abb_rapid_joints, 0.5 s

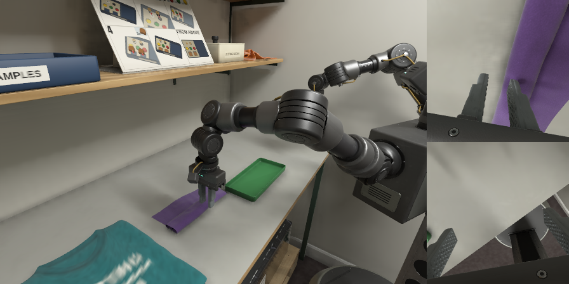R joints 146 -15 -122 83 -43 58 -161, 449 87 156, 0 0 -100, 0 -100 0, 110. L joints 12 123 -32 92 -71 32 20, 261 715 54, 0 0 -100, 90 44 0, 25. Torso joints 555. Camera -308 971 527, 83 -40 -39, -43 -90 1
T_ROB_R: MoveAbsJ [146.2,-15.3,-122.1,83.3,-42.6,58.4,-161.4], vmax, fine, tool0;
T_ROB_R: g_MoveTo 110.0;
T_ROB_L: MoveAbsJ [12.4,123.5,-32.4,91.8,-71.2,31.9,20.1], vmax, fine, tool0;
T_ROB_L: g_MoveTo 25.1;
Set_torso [554.7];

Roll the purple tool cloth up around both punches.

T_ROB_R: MoveAbsJ [146.1,-15.5,-122.3,83.1,-42.6,58.5,-161.5], vmax, fine, tool0;
T_ROB_L: MoveAbsJ [12.5,120.8,-33.3,92.4,-69.9,29.1,21.4], vmax, fine, tool0;
